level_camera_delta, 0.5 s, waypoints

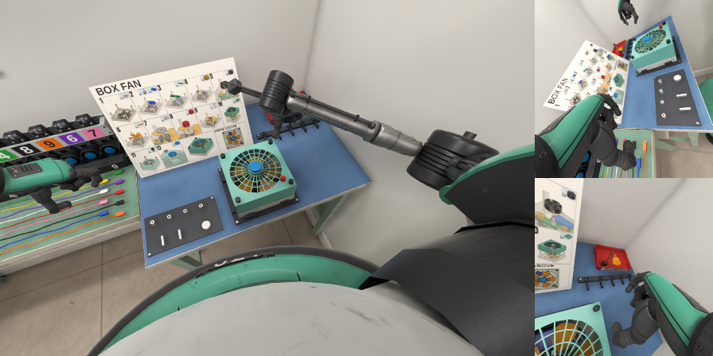R 40 450 441, -1 100 1, 37 0 93, 40, tips 15 10 116, 15 86 117, 6 43 74, -10 40 66, -22 39 59. L -434 446 212, 1 100 0, -63 0 -78, 32, tips 15 -15 108, 15 -80 110, 7 -43 74, -10 -40 66, -22 -39 59. Base. Head -15 59. Camera 1433, 0 86 51, 100 0 0

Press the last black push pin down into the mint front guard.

R525475512500513500500t500500500i500499500m500501500r500500500l500500500 L500500500500500500501t500500500i500500500m500500500r500500500l500500500 B500500500
